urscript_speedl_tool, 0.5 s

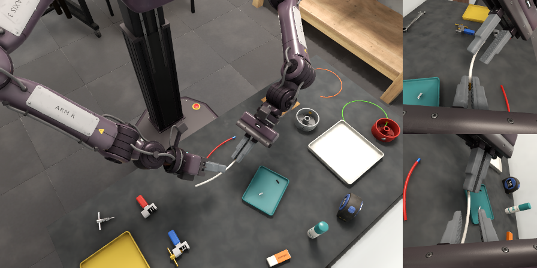R 27 725 318, 82 57 9, 53 -68 -51, 26. L 85 731 354, -58 55 -61, -72 0 69, 5. Camera 829, -2 86 51, 100 3 0

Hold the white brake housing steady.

speedl(in_tool([0.000, 0.000, 0.000, 0.00, 0.00, 0.00]), a=5) # right
rq_move(195) # right
speedl(in_tool([0.000, 0.001, 0.003, -0.01, 0.00, 0.00]), a=5) # left
rq_move(255) # left
